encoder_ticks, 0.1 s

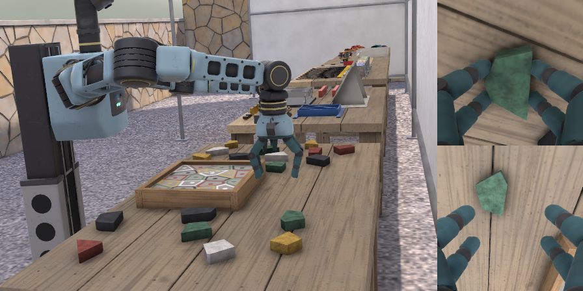R joints 111 50 -121 80 -74 78 34, 544 -326 135, 0 0 -100, -99 15 0, 66, tips 19 -41 131, 19 41 131, -19 41 131, -19 -41 131. L joints 68 50 -72 59 77 -84 103, 560 420 24, 0 0 -100, 9 -100 0, 34, tips 19 25 131, 19 -25 131, -19 -26 131, -19 26 131. Torso joints 684. Base. Camera 476 -1552 464, -5 98 -21, 100 4 -7
3310,2616,677,2960,1205,2940,2433,66,19,-41,131,19,41,131,-19,41,131,-19,-41,131,2818,2619,1234,2718,2927,1096,3214,34,19,25,131,19,-25,131,-19,-26,131,-19,26,131,684,0,0,2048

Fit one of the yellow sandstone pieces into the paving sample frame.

3288,2636,691,2934,1192,2945,2161,67,19,-42,131,19,42,131,-19,42,131,-19,-42,131,2824,2623,1236,2726,2927,1088,3218,19,19,20,129,19,-16,129,-19,-15,129,-19,15,129,684,0,0,2048
